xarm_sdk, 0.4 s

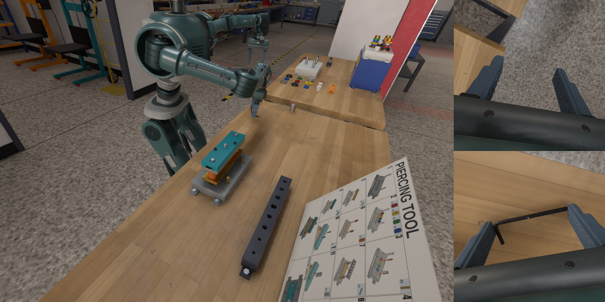R 379 82 35, -7 -1 -100, -20 98 0, 93. L 338 346 205, 0 1 -100, -100 -1 0, 65. Base. Camera 440 -965 549, -14 78 -61, 97 22 6
right.set_servo_cartesian([379.2, 81.7, 35.1, 180.0, -4.3, -168.7])
right.set_gripper_position(722)
left.set_servo_cartesian([338.1, 346.4, 205.4, 179.8, 0.4, -89.3])
left.set_gripper_position(501)
base.move(0.0, 0.0, 0.0)

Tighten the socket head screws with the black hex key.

right.set_servo_cartesian([388.1, 70.2, 55.5, 180.3, -10.5, -135.4])
right.set_gripper_position(648)
left.set_gripper_position(499)
base.move(0.0, -0.2, 0.0)
